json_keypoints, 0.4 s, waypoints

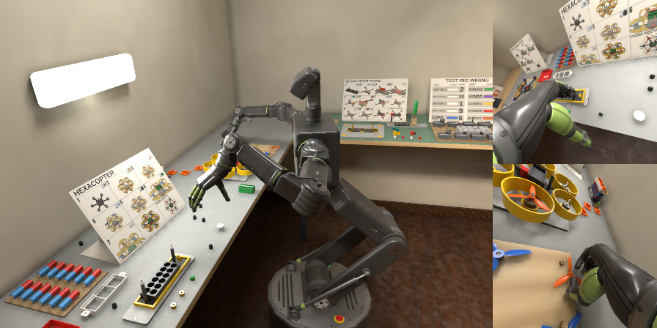R 455 -558 838, 0 0 -100, 67 74 0, 8, tips 18 30 106, 18 64 108, 6 44 74, -10 40 66, -21 39 60. L 402 398 1009, 0 -1 -100, -94 -35 1, 96, tips 15 12 123, 21 -106 124, 4 -106 125, -13 -107 122, -28 -104 102. Base. Camera 159 1434 1590, 10 -91 -39, -99 -7 -8
{"right": {"points": [455.0, -558.0, 958.3, 445.7, -568.2, 838.3, 464.5, -547.3, 838.4], "thumb": [17.8, 30.5, 106.1], "index": [17.9, 63.8, 107.7], "middle": [6.3, 43.5, 74.0], "ring": [-9.8, 40.2, 66.0], "little": [-20.9, 39.4, 59.7]}, "left": {"points": [402.2, 398.6, 1128.9, 347.4, 377.7, 1009.2, 456.2, 418.0, 1008.6], "thumb": [15.1, 12.0, 123.1], "index": [21.1, -105.7, 124.2], "middle": [4.0, -106.2, 125.3], "ring": [-12.5, -106.9, 121.5], "little": [-28.1, -104.4, 102.2]}, "base": [0.0, 0.0, 0.000]}

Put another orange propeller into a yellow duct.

{"right": {"points": [459.5, -561.4, 946.1, 449.4, -571.0, 826.1, 469.5, -551.2, 826.1], "thumb": [17.8, 30.4, 106.1], "index": [17.8, 63.1, 107.9], "middle": [6.3, 43.2, 74.0], "ring": [-9.9, 40.2, 65.5], "little": [-20.6, 39.4, 59.7]}, "left": {"points": [402.2, 398.6, 1128.9, 347.3, 377.8, 1009.2, 456.1, 418.1, 1008.6]}, "base": [0.1, -0.1, 0.000]}
